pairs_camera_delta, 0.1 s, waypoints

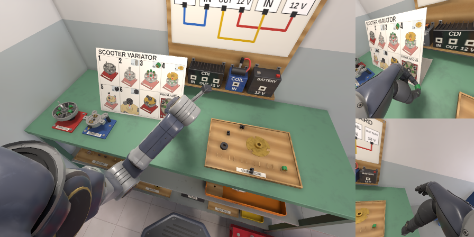R 484 111 284, 0 16 99, 69 -72 11, 96, tips 15 -12 123, 21 106 124, 4 106 125, -13 107 122, -28 104 102. L 27 -20 671, 31 40 86, 59 63 -51, 2, tips 15 -34 124, 16 -57 125, 7 -45 63, -10 -42 56, -22 -41 51. Base. Head 18 52. Camera 1422, 0 -62 -78

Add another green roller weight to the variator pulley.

R: position x=+0 y=+0 z=+0 | L: position x=-29 y=-13 z=+1 rotation rx=-0.6 ry=-2.9 rz=-2.0 grip=-2 thumb thumb_x=+1 thumb_y=-14 thumb_z=-4 index index_x=+2 index_y=+13 index_z=-5 middle middle_x=+0 middle_y=+1 middle_z=+1 ring ring_x=+0 ring_y=+1 ring_z=+1 little little_x=+1 little_y=+1 little_z=+1 | base forward=+0 left=+0 turn_left=+0.0 | head pan=-0.1 tilt=-0.1
